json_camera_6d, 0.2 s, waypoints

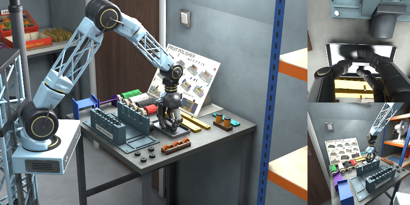R 80 107 2444, 0 92 40, -59 -32 74, 45, tips 0 -29 175, 30 4 175, 0 39 178, -30 4 175. Base. Camera 1104, 0 -92 -40
{"arm": {"position": [0.080, 0.107, 2.444], "rotation": [-0.808, 0.232, -0.542, -0.590, -0.321, 0.741], "gripper": 0.045, "thumb": [0.000, -0.029, 0.175], "index": [0.030, 0.004, 0.175], "middle": [0.000, 0.039, 0.178], "ring": [-0.030, 0.004, 0.175]}, "base": [0.000, 0.000, 0.000]}

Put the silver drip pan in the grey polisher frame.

{"arm": {"position": [0.080, 0.086, 2.435], "rotation": [-0.808, 0.233, -0.542, -0.590, -0.319, 0.742], "gripper": 0.030, "thumb": [0.000, -0.020, 0.172], "index": [0.030, 0.002, 0.175], "middle": [0.000, 0.025, 0.176], "ring": [-0.030, 0.002, 0.175]}, "base": [0.000, 0.000, 0.000]}
